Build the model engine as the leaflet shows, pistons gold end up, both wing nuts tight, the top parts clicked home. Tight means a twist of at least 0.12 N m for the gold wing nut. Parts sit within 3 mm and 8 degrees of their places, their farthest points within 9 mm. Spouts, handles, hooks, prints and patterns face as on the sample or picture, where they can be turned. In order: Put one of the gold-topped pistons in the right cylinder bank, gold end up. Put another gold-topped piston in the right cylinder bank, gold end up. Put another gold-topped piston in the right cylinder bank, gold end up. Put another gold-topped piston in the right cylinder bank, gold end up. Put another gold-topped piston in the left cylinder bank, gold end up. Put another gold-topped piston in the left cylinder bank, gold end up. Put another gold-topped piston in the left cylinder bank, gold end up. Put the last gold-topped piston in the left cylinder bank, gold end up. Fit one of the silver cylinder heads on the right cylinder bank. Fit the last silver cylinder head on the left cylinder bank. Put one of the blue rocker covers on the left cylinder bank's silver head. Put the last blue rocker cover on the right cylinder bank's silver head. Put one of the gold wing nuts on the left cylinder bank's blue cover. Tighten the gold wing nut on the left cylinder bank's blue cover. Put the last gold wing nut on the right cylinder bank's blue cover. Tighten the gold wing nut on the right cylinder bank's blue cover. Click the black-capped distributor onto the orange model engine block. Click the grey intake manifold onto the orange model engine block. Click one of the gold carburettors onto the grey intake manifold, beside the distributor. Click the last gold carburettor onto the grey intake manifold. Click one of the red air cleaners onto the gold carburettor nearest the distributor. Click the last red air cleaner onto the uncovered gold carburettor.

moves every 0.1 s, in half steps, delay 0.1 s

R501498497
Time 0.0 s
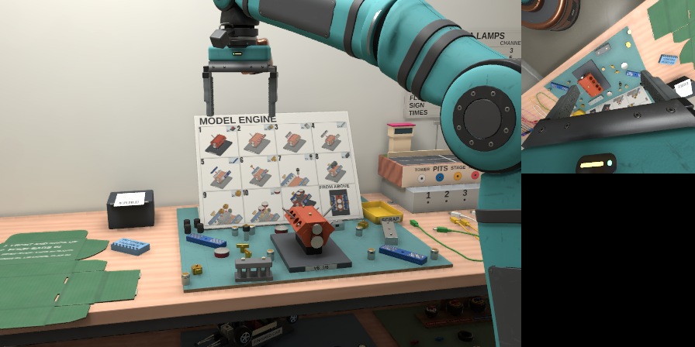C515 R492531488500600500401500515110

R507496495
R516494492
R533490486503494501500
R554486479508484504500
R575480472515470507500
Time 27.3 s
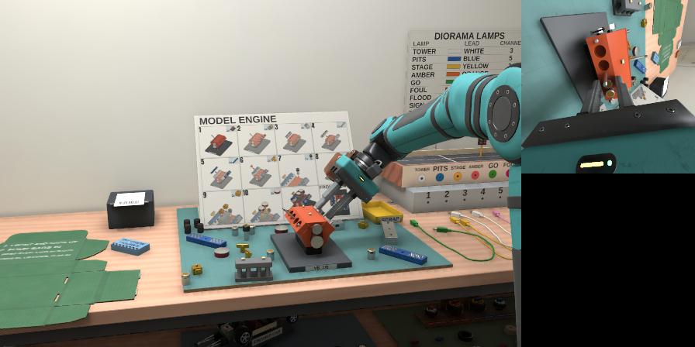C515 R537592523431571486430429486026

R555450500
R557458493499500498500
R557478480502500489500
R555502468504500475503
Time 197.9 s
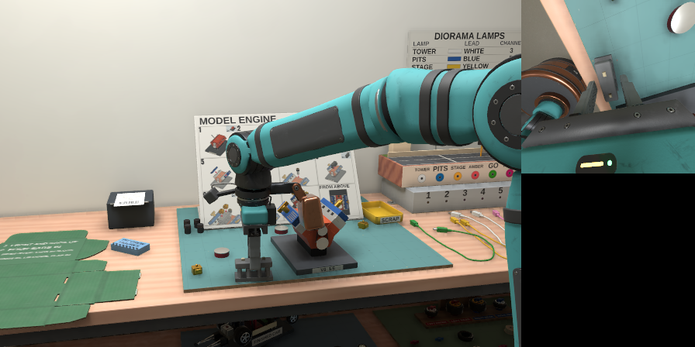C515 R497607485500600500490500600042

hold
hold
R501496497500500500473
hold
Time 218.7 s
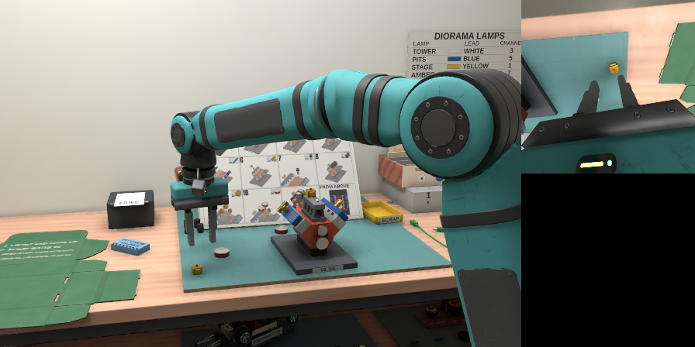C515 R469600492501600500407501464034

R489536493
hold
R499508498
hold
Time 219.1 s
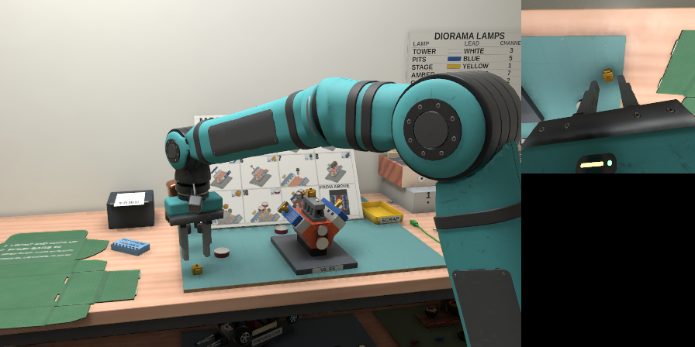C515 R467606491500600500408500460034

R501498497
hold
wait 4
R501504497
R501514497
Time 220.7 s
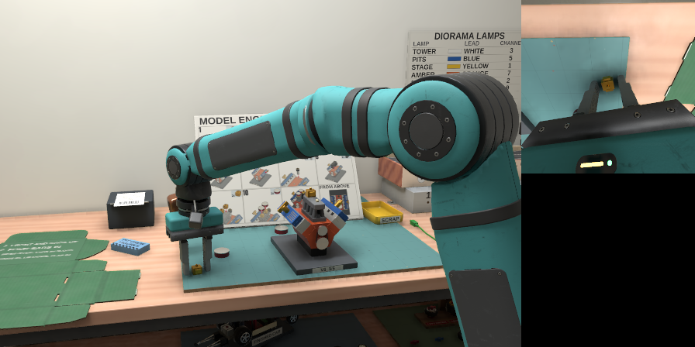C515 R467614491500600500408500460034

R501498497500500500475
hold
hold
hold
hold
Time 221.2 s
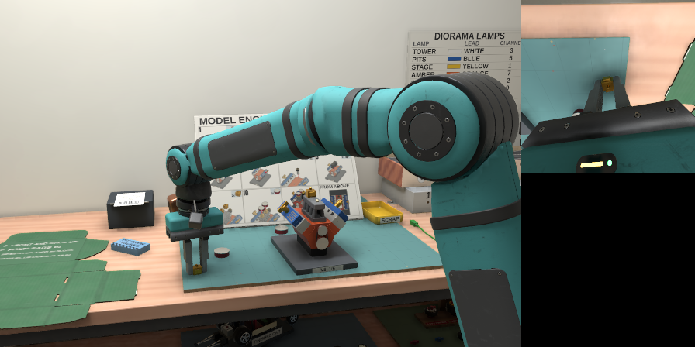C515 R467614491500600500408500460019

hold
R502488499
R504476499
R515456501
R529438505
R553418511500502500500
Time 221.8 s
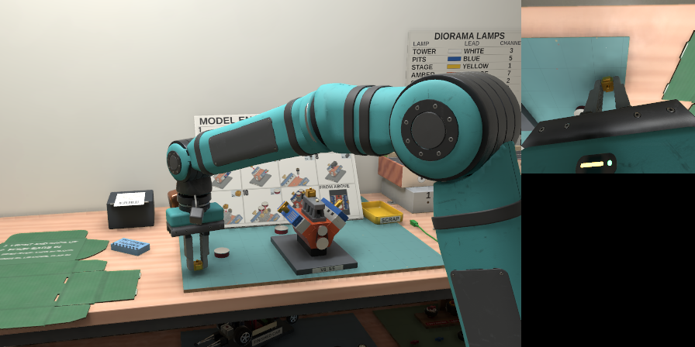C515 R468610491500600500408500460019

R574404517500504500500
R595398522500508500500
R608398524500510500500
R617400527500510500500
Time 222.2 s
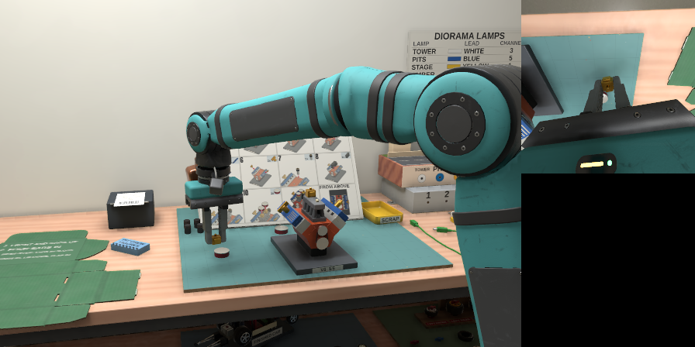C515 R479596494500600500407500463019

R622406527500510500500
R629414529499510498500
R633422530501510497500
R638434532501510497500
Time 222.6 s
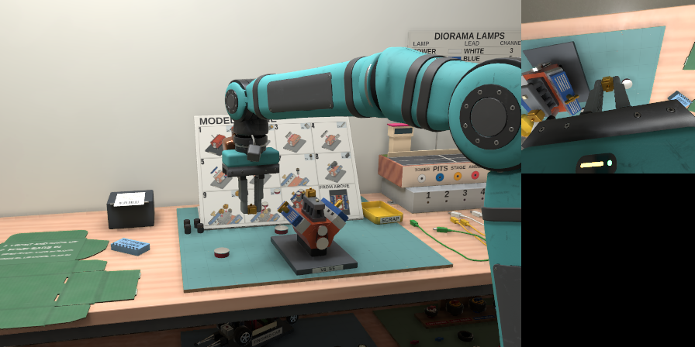C515 R498582499499600500405499468019

R638446532502510499500
R633460530500508500500
R622476527500506500500
R599498523
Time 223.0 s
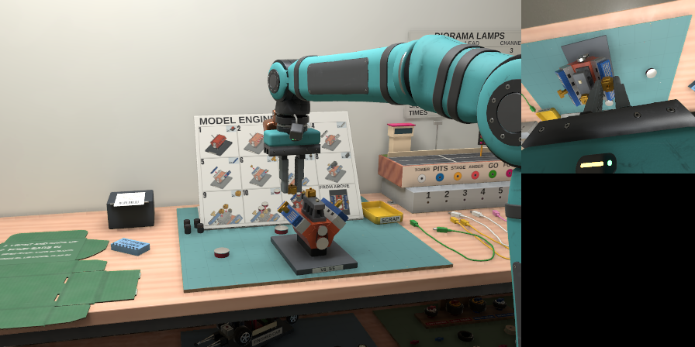C515 R520574505499600500404499473019

R575516516
R545524508
R522524503
hold
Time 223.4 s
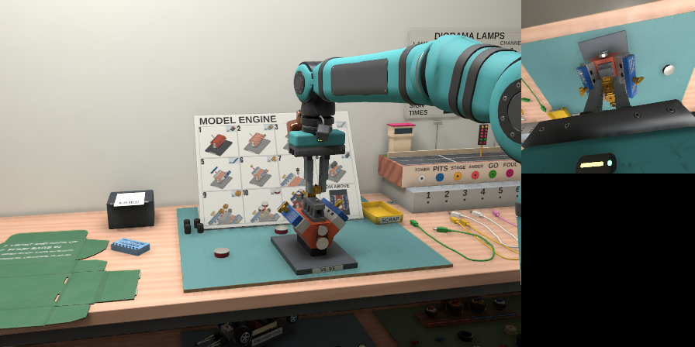C515 R531576508500600500403500474019

R504506499
hold
hold
R501498497
hold
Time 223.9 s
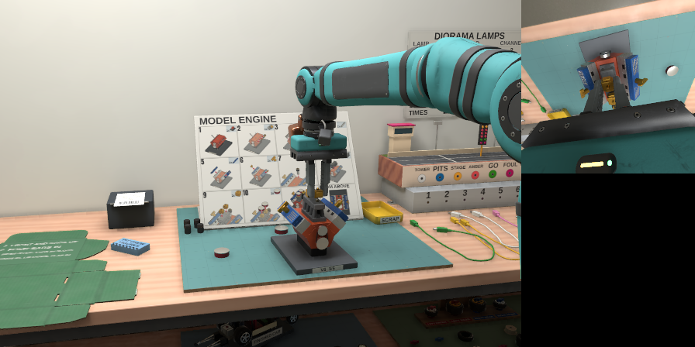C515 R532578508500600500403500474019

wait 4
R501498497
R501502497
R501504497
R501508497
R501508497
R501510497
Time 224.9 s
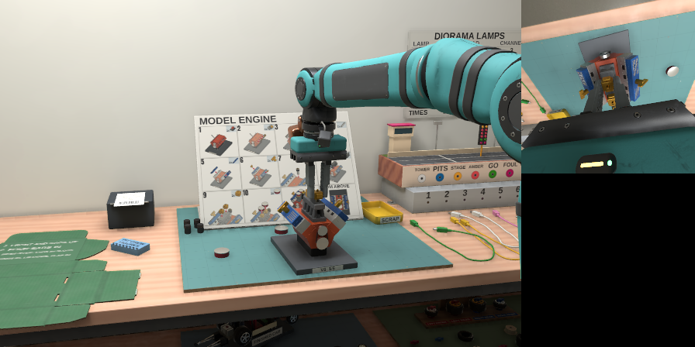C515 R532578508500600500403500474019

R501510497
R501510497
R501510497
R501512497
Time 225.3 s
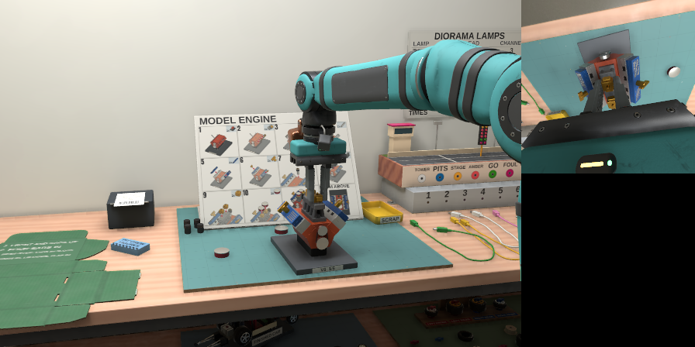C515 R531580508500600500403500474019

R501514497
hold
hold
R501508497
R501502497
R501498497
R501496497
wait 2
R501494497500500500510
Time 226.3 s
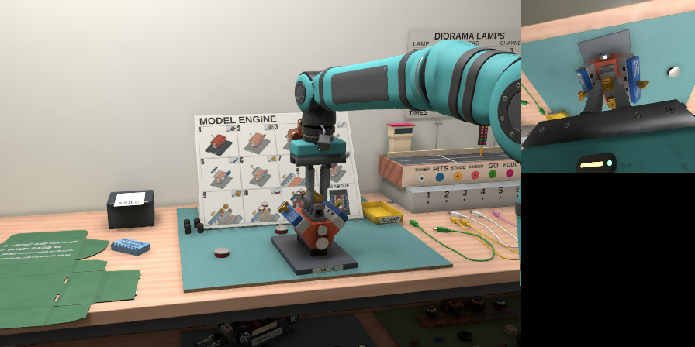C515 R531580508500600500403500474019

hold
hold
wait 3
R501488497
R501476497
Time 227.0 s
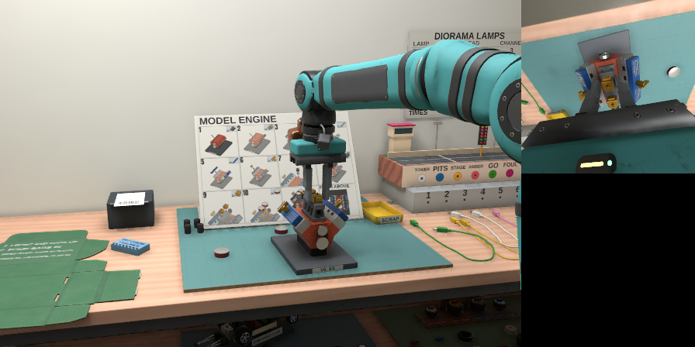C515 R531580508500600500403500474029

R501454502
R496438512
R487442536500492500500
R476458564500482500500
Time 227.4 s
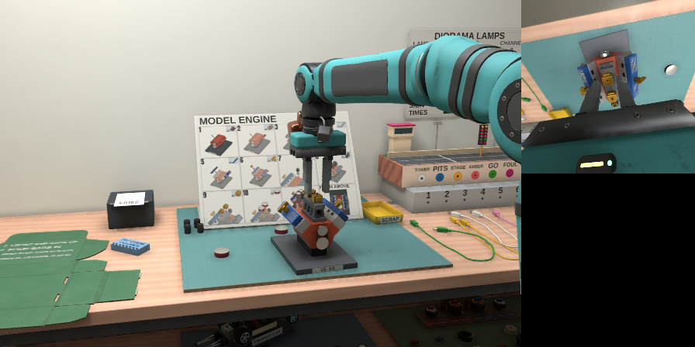C515 R531574508500600500403500474029

R466486586500462500500
R461510600500444500505
R460532603500430500500
R461550600500422500510
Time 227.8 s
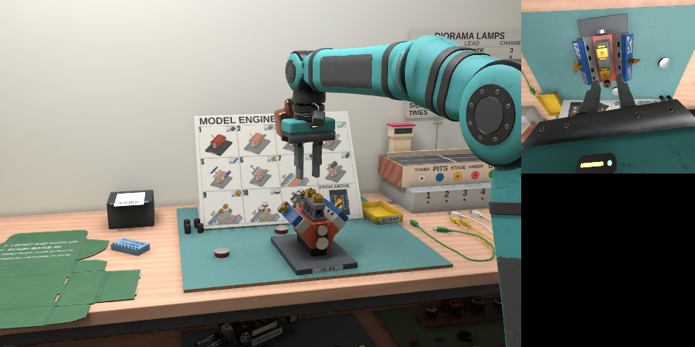C515 R526570520500600500409500458030

R463566595501418502500
R466576590501418502505
R468584583501418502500
R469590576500420500505
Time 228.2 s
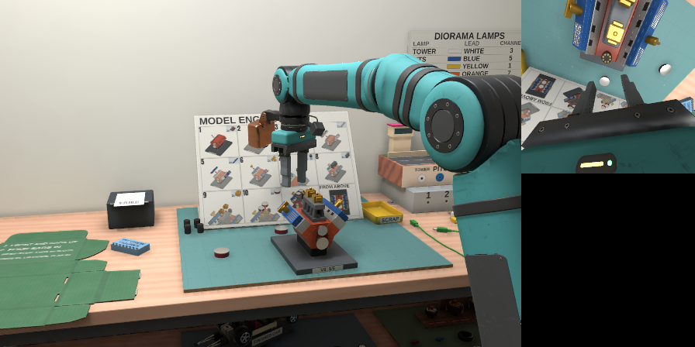C515 R520580536500600500436500424045

R474594564500426500500
R480596552502436499500
R487588534503456501500
R492578520501474502500
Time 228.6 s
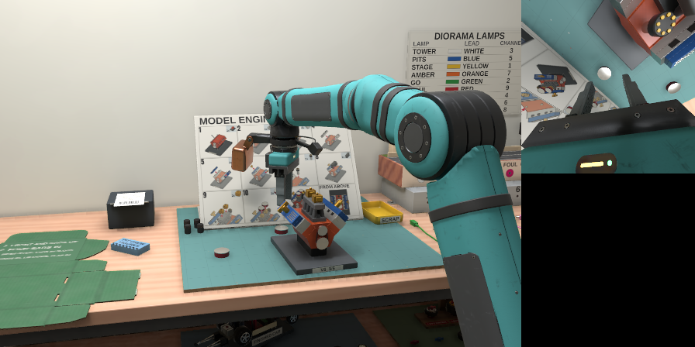C515 R515595548500600500472500404050

R497560510501488502500
R499540504
R502520499
R501508497
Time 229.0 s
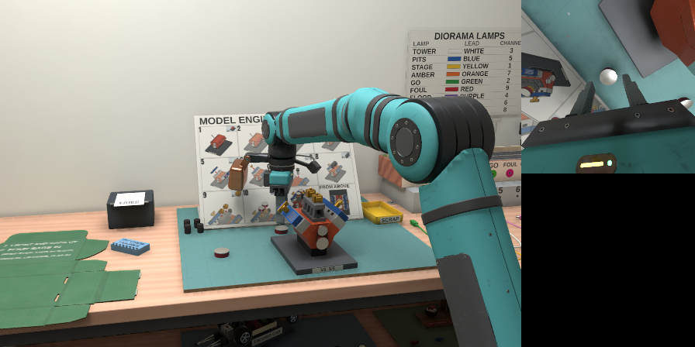C515 R514606551500600500484500401050

hold
hold
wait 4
R501502497
R499510498
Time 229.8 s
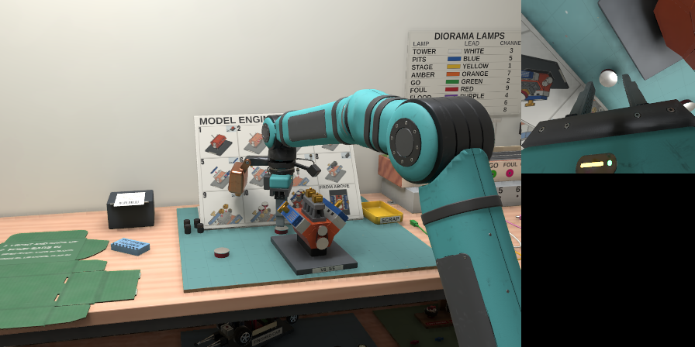C515 R514608551500600500484500401050

R499522498
R499530498
R499528498
R499520498
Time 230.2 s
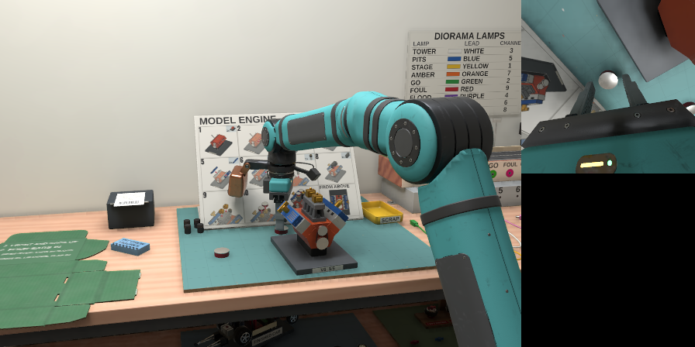C515 R514611551500600500484500401050

R501510497
R501504497
hold
hold
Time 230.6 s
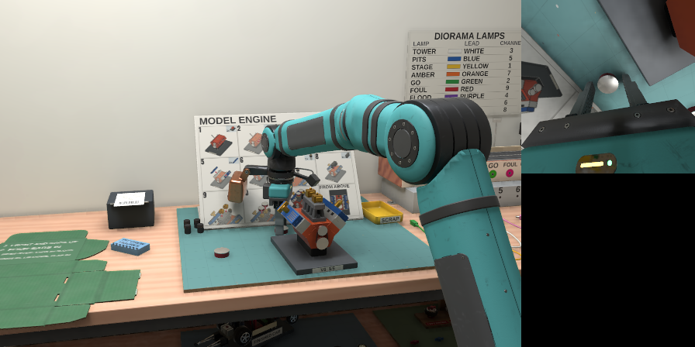C515 R513614551500600500484500401050

R502496499500500500475
hold
hold
hold
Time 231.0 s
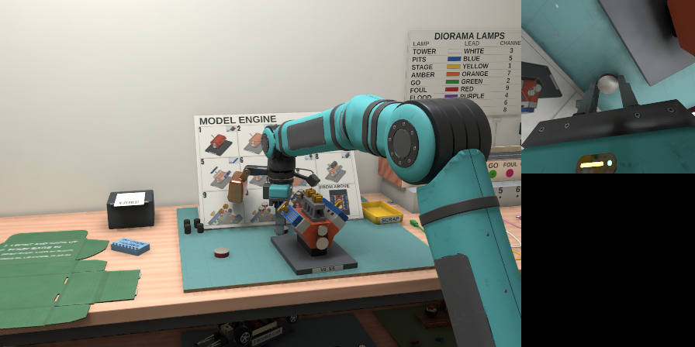C515 R513614551500600500484500401033

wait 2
R501486497
R501474497
R504448492
R506422487500504500500
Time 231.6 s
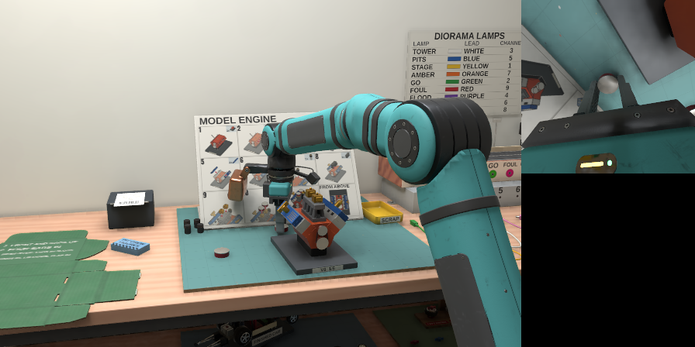C515 R514612551500600500484500401033

R514392472500514500500
R520370455500526500500
R529360437500536500500
R534358422500542500500
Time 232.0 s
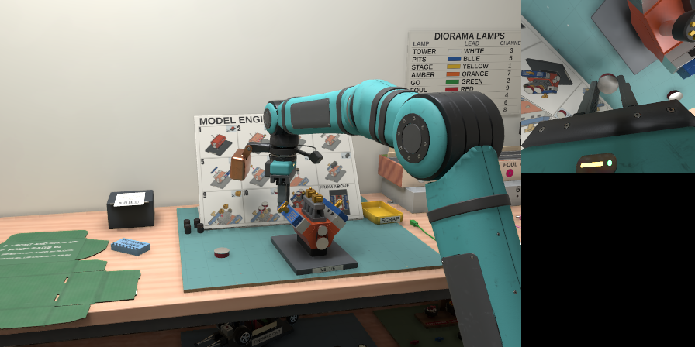C515 R516596546500600500476500403033

R541366410500546500500
R546378401500544500500
R547404397500540500500
R547430399500532500500
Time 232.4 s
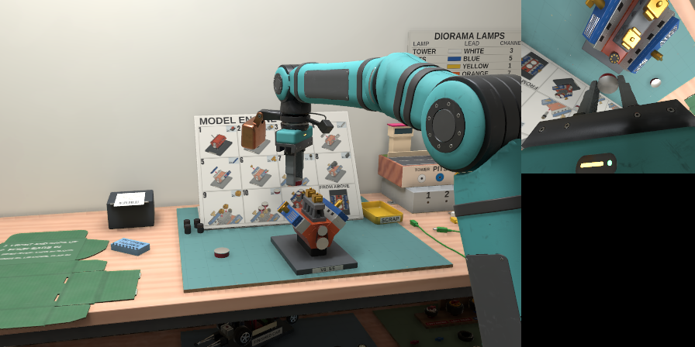C515 R522575533500600500453500412033

R539470412
R531500432500512500500
R519520457
R510524480
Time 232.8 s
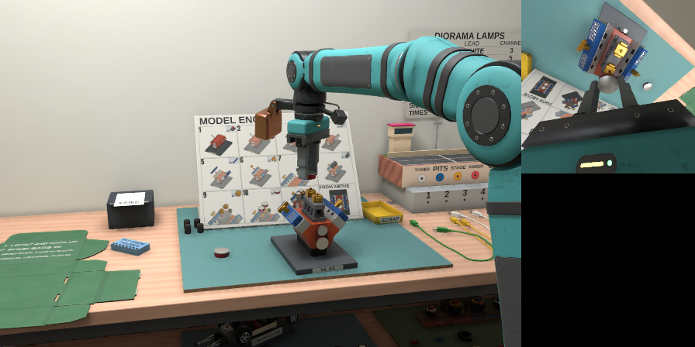C515 R528571519500600500443500418033

R504516492
hold
hold
R502498495
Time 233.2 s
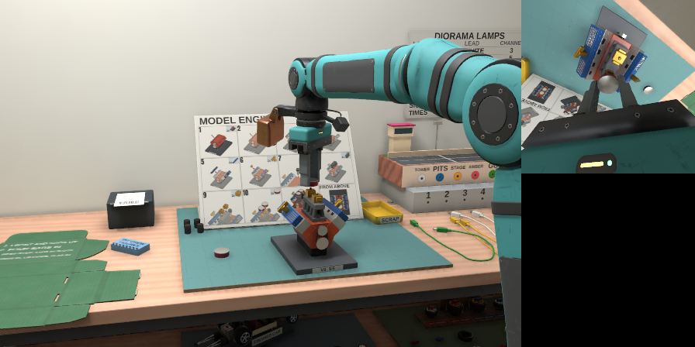C515 R528574518500600500442500418033

hold
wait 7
R502498499
R502500499
R502504499499500498500
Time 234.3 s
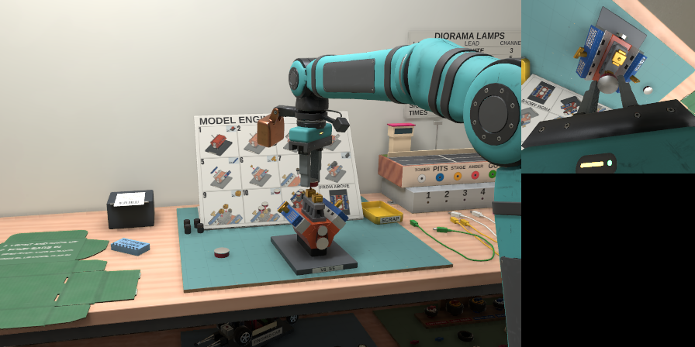C515 R529574518500600500442500418033

R502508499
R501508497
R501510497
R501508497
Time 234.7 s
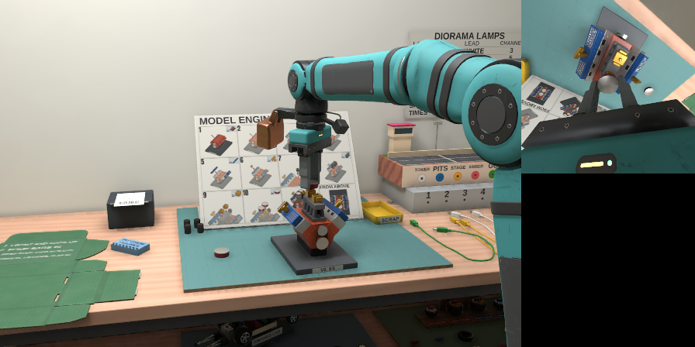C515 R529575518501600500442500418033

R501512497
R502510499
R502514499
R502516499
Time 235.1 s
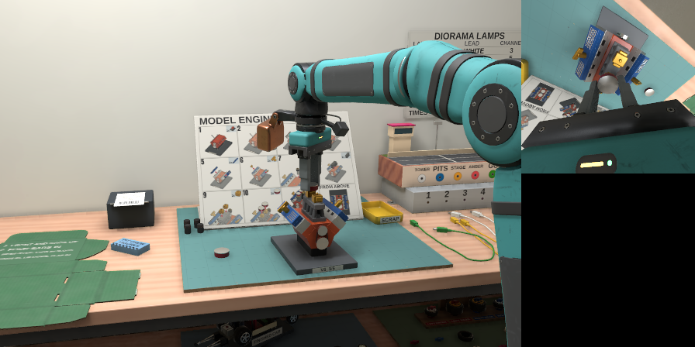C515 R529576518500600500442500418033

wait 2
R502520499
R502524499
R502528499
R501532497498500501500
R500534500
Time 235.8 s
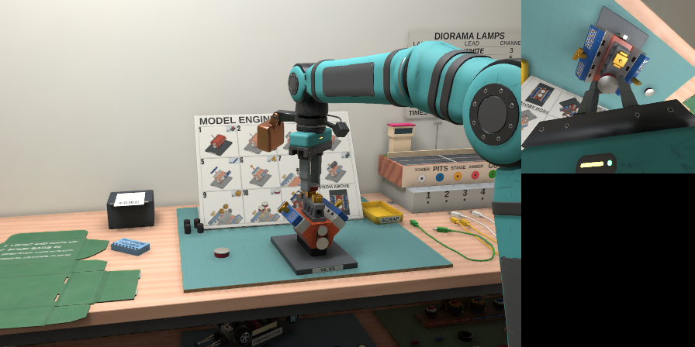C515 R529576518500600500442500418033

R499538498
hold
hold
hold
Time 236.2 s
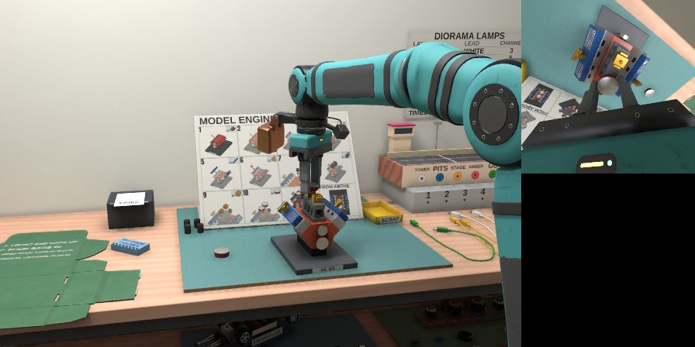C515 R529578518500600500442500418034

hold
hold
R502516499
R502506499
R502500499
R499494498
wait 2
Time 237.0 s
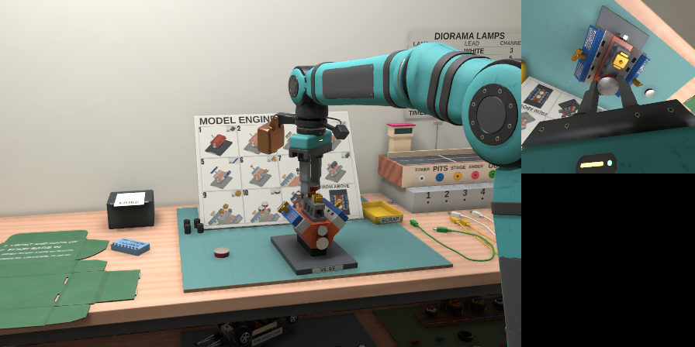C515 R529578518500600500442500418033

hold
R501496497
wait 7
R501496497500500500511
hold
hold
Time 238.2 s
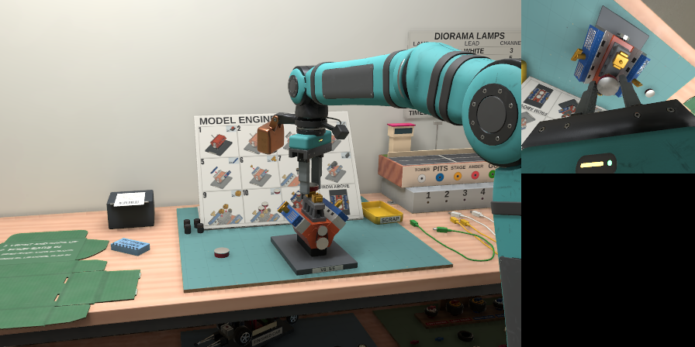C515 R529578518500600500442500418044

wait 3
R502486499
R500474500
R497452499
R493438498
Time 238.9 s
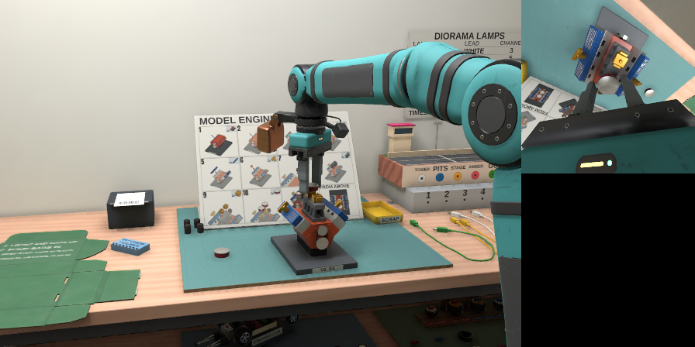C515 R529576518500600499442500418044

R477440495
R456454496
R430488493
R409518494500502500500
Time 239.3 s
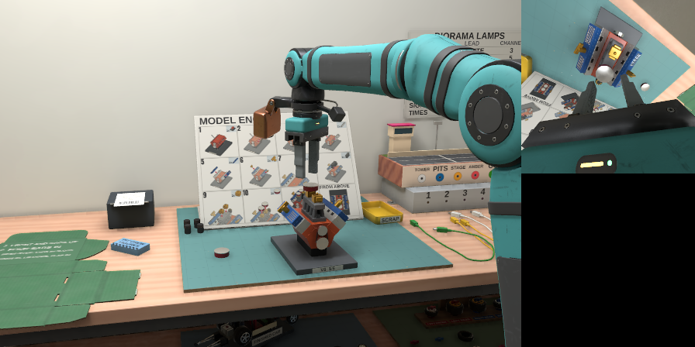C515 R526568518500600500442500418044

R391550491500504500500
R382570490501504502503
R377580488501506502500
R375586488
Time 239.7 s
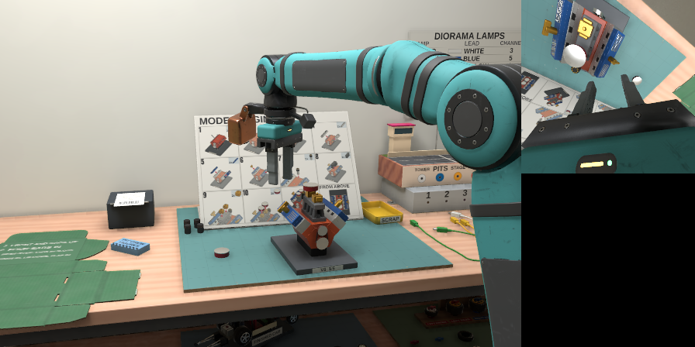C515 R510573517501600500441500419047

R378590490500506500500
R384596490500506500503
R401596490
R421594492501504502500
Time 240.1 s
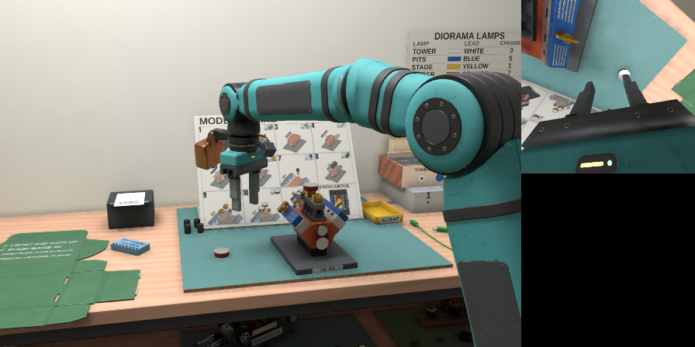C515 R490588516501600500438500421050

R447584493
R468574494
R484556497
R495538498
